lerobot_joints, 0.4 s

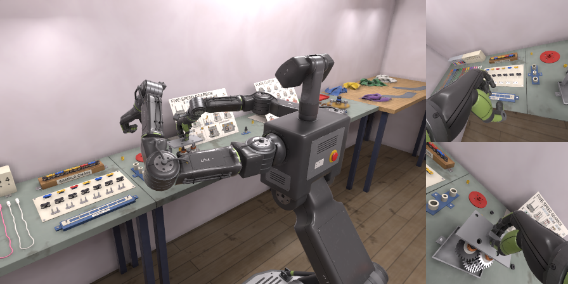R joints 95 -13 -91 53 56 -80 68, 595 137 176, 6 -8 -99, 100 0 6, 8, tips 16 35 124, 25 58 125, 6 58 125, -10 43 56, -22 42 51. L joints 101 79 -66 105 75 -93 55, 458 434 320, 9 -15 -98, -86 -51 0, 23, tips 17 -20 107, 16 -73 108, 6 -44 74, -10 -40 66, -22 -39 60. Torso joints 391. Base. Camera -528 873 769, 70 -57 -42, -63 -77 -1
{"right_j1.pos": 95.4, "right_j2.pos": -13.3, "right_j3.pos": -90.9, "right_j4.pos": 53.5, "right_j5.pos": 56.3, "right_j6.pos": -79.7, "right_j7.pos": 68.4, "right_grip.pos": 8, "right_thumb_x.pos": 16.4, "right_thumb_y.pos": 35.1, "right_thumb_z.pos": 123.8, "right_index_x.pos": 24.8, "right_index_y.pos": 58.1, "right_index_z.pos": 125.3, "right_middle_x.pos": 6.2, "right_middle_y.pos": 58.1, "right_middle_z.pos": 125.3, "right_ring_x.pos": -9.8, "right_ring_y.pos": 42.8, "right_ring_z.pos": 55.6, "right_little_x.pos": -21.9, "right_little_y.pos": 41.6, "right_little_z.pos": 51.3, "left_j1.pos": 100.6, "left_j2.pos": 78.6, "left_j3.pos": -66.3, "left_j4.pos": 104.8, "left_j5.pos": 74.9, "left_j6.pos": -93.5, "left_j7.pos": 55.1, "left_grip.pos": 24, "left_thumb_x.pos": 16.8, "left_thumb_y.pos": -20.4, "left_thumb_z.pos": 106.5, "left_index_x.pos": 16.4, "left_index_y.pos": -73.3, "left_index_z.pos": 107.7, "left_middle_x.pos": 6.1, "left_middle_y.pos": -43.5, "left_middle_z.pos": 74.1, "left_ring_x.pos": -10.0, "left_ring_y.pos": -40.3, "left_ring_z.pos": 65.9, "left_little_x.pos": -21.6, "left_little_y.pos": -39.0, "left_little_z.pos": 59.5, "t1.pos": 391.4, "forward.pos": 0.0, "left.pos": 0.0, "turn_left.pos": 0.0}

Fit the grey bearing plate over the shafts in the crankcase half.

{"right_j1.pos": 95.4, "right_j2.pos": -13.7, "right_j3.pos": -90.9, "right_j4.pos": 53.3, "right_j5.pos": 56.2, "right_j6.pos": -79.8, "right_j7.pos": 68.5, "right_grip.pos": 0, "right_thumb_x.pos": 18.7, "right_thumb_y.pos": 65.1, "right_thumb_z.pos": 109.8, "right_index_x.pos": 21.5, "right_index_y.pos": 43.4, "right_index_z.pos": 119.8, "right_middle_x.pos": 5.9, "right_middle_y.pos": 46.5, "right_middle_z.pos": 119.7, "right_ring_x.pos": -9.9, "right_ring_y.pos": 42.6, "right_ring_z.pos": 55.7, "right_little_x.pos": -21.5, "right_little_y.pos": 41.6, "right_little_z.pos": 51.3, "left_j1.pos": 100.6, "left_j2.pos": 78.6, "left_j3.pos": -66.3, "left_j4.pos": 104.8, "left_j5.pos": 74.9, "left_j6.pos": -93.4, "left_j7.pos": 55.1, "left_grip.pos": 24, "left_thumb_x.pos": 16.9, "left_thumb_y.pos": -20.3, "left_thumb_z.pos": 106.5, "left_index_x.pos": 16.6, "left_index_y.pos": -73.7, "left_index_z.pos": 107.6, "left_middle_x.pos": 6.1, "left_middle_y.pos": -43.5, "left_middle_z.pos": 74.2, "left_ring_x.pos": -10.0, "left_ring_y.pos": -40.2, "left_ring_z.pos": 66.0, "left_little_x.pos": -21.0, "left_little_y.pos": -39.1, "left_little_z.pos": 59.0, "t1.pos": 391.4, "forward.pos": 0.1, "left.pos": 0.0, "turn_left.pos": 0.0}
